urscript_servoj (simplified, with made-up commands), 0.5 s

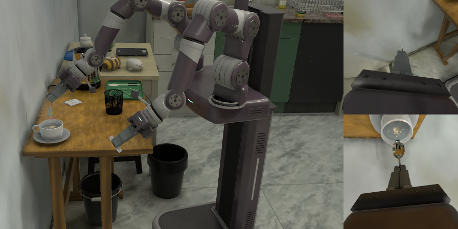R joints -7 32 25 91 6 -19 -5, 637 -128 922, 76 6 -64, -9 100 -2, 6. L joints 22 -12 73 99 137 36 -25, 467 259 913, 78 -11 -61, -52 -67 -54, 0. Torso joints 666. Base. Camera 696 1346 1512, -32 -85 -41, -94 33 4
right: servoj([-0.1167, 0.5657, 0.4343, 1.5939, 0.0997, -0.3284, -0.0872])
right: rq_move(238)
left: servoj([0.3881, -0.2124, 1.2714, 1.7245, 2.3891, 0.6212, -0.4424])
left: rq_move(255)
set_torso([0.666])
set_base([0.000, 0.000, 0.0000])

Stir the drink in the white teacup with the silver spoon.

right: servoj([-0.1182, 0.5710, 0.4449, 1.5943, 0.1144, -0.3737, -0.0826])
right: rq_move(254)
